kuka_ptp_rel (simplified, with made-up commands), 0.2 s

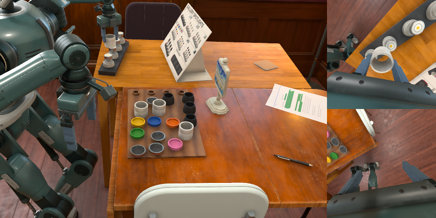R joints 109 67 -83 107 -75 110 -137, 400 -331 319, 1 0 -100, 0 -100 0, 110. L joints 96 130 -94 118 86 -92 124, 156 563 151, 0 1 -100, 69 73 1, 54. Torso joints 343. Base. Camera 693 -911 838, -13 80 -58, 98 20 5

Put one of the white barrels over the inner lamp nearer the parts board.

R: PTP_REL {A1 0.13, A2 -0.08, A3 0.06, A4 -0.18, A5 0.09, A6 0.17, A7 -0.04}
L: PTP_REL {A1 -0.34, A2 1.62, A3 1.06, A4 -6.08, A5 0.10, A6 -0.12, A7 -1.35}
L: GRIP(44.5)
SET_torso({t1 -1.4})
